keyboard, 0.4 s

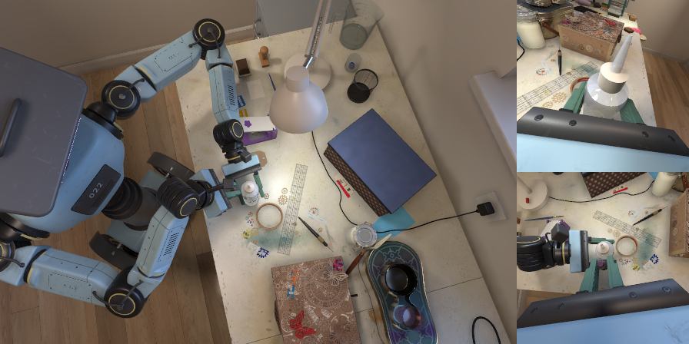R -67 877 197, 51 82 27, 46 1 -89, 16. L -18 1004 203, 33 41 -85, -93 1 -36, 53. Camera 1099, 0 96 27, 100 0 0

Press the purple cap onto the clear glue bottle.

R> d12 w6 x16 L> x6
